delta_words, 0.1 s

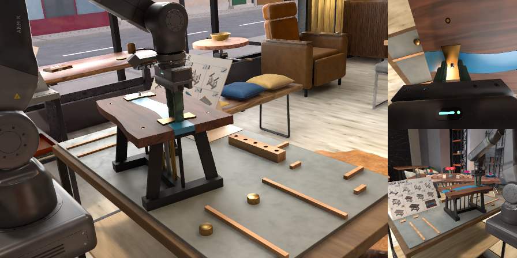R -66 296 902, 0 100 0, -46 0 89, 25. Base. Camera 532, -3 35 94, 100 8 0

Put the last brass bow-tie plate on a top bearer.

R right 0 open 10 B500500500
